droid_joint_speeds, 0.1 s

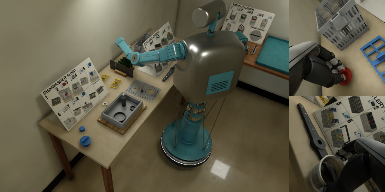R joints 13 25 -33 127 40 -67 -24, 370 -48 52, 18 14 -97, 36 91 20, 65, tips 15 2 125, 24 83 125, 6 82 125. L joints 52 31 -17 49 63 -68 -54, 614 367 29, 0 0 -100, -77 64 0, 1, tips 15 -40 124, 24 -57 125, 6 -55 125. Torso joints 307. Base. Camera -992 852 1241, 65 -27 -71, -34 -94 4

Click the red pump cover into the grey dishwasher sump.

[0.13, 0.22, 0.24, 0.30, 0.35, -0.30, 0.16, 0.47, 0.000, 0.000, 0.000, 0.000, 0.000, 0.000, 0.000, 0.000, 0.000, -0.21, 0.28, 0.09, 0.81, 0.01, -0.34, 0.53, 1.00, 0.000, 0.000, 0.000, 0.000, 0.000, 0.000, 0.000, 0.000, 0.000, 0.000, 0.000, 0.000, 0.00]
